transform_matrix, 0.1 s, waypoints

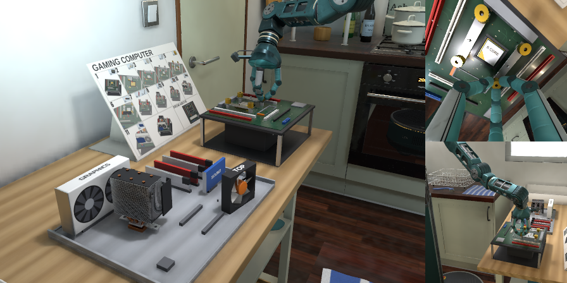R 420 -372 143, 1 -3 -100, -46 -89 2, 11, tips 0 -14 152, 13 7 152, -11 7 152. Base. Camera 583 758 488, -1 -91 -41, -100 1 0
matrix: 0.885 -0.465 0.011 0.420 -0.464 -0.885 -0.032 -0.372 0.025 0.024 -0.999 0.143; gripper: 0.011; thumb: 0.000 -0.014 0.152; index: 0.013 0.007 0.152; middle: -0.011 0.007 0.152
base: 0.000 0.000 0.000

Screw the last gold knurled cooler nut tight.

matrix: 0.387 -0.922 -0.004 0.422 -0.922 -0.387 0.001 -0.372 -0.002 0.003 -1.000 0.143; gripper: 0.000; thumb: 0.000 0.001 0.145; index: -0.004 -0.004 0.141; middle: 0.006 -0.004 0.141
